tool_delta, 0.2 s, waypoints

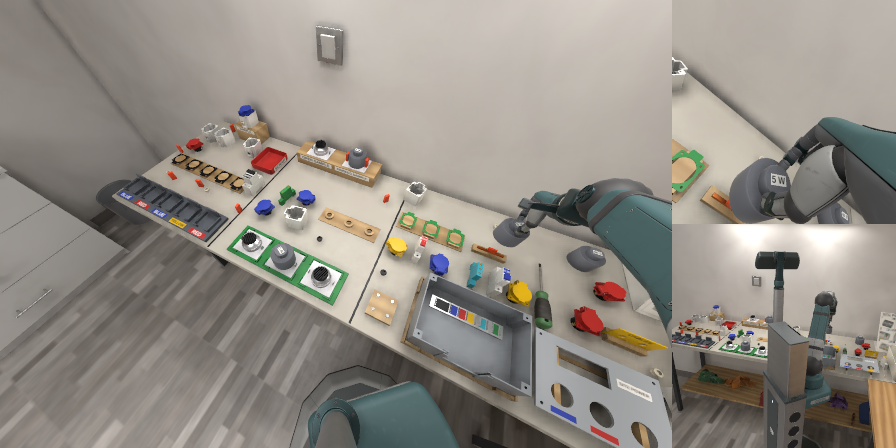R 474 471 330, 0 100 0, 52 0 85, 18, tips 15 23 124, 15 69 126, 7 44 63. Base. Head 76 55. Camera 633, 0 82 57, 100 0 0

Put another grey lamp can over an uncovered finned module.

R547460500500500491485t501515497i502486497m500500500 B500500500
